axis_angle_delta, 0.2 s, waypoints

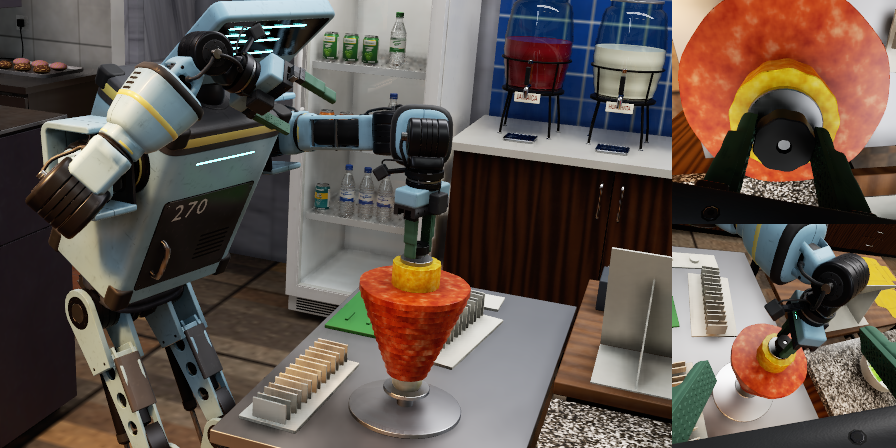R 451 -113 588, 36 80 -49, 81 -1 58, 110. L 596 54 336, 0 1 -100, 3 100 1, 40. Base. Camera 1389 -1297 869, -56 77 -30, 80 60 5

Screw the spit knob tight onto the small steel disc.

right position: 0.0 -0.1 0.0; rotation: 0.71 0.70 -0.07 0.5
left position: 0.0 0.0 0.1; rotation: 0.00 0.01 -1.00 26.2; gripper: 3.0
base: 0.0 0.0 0.0
